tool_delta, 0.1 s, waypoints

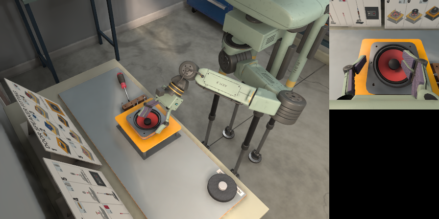R -50 823 652, -59 66 -46, -61 0 79, 90. Base. Camera 921, 0 75 66, 100 0 0

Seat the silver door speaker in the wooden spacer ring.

R502500499501500500501 B500500500
